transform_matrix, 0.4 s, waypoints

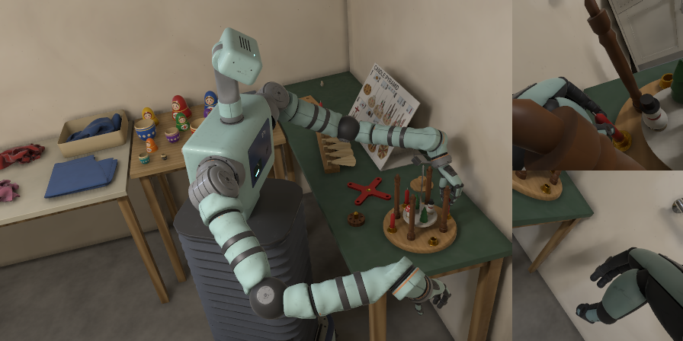R 574 -273 942, 0 0 -100, 72 70 0, 35, tips 12 15 104, 18 63 106, 4 63 105. L 617 194 891, -9 -23 -97, -85 53 -5, 3, tips 14 -27 105, 14 -49 106, 6 -38 53. Base. Camera 548 -1029 1897, -35 74 -57, 93 32 -16
right matrix: -0.696 0.718 -0.005 0.574 0.718 0.696 0.002 -0.273 0.004 -0.002 -1.000 0.942; gripper: 0.035; thumb: 0.012 0.015 0.104; index: 0.018 0.063 0.106; middle: 0.004 0.063 0.105
left matrix: -0.525 -0.847 -0.085 0.617 -0.817 0.530 -0.228 0.194 0.238 -0.050 -0.970 0.891; gripper: 0.003; thumb: 0.014 -0.027 0.105; index: 0.014 -0.049 0.106; middle: 0.006 -0.038 0.053
base: 0.000 0.000 0.000

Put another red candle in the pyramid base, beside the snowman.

right matrix: -0.696 0.718 -0.004 0.574 0.718 0.696 0.001 -0.273 0.004 -0.002 -1.000 0.942; thumb: 0.013 0.015 0.104
left matrix: -0.525 -0.847 -0.086 0.617 -0.817 0.530 -0.227 0.194 0.238 -0.048 -0.970 0.889; gripper: 0.009; thumb: 0.014 -0.023 0.105; index: 0.014 -0.054 0.106
